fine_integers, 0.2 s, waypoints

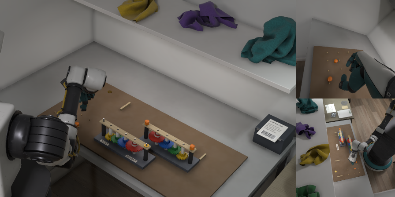R 621 -120 83, -5 10 -99, 92 40 -1, 16, tips 18 25 106, 17 68 108, 6 43 74, -10 40 66, -21 39 60. Base. Camera -861 -511 1263, 80 7 -60, 13 -99 5
62111,-11971,8276,-16730,-25449,-821,1600,1758,2496,10638,1731,6846,10801,647,4345,7422,-982,4016,6622,-2147,3903,5973,0,0,0

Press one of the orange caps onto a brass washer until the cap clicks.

64049,-9095,6696,-14918,-26535,-882,1629,1752,2488,10638,1729,6852,10796,648,4346,7432,-991,4040,6572,-2127,3906,5980,-1,-7,-1
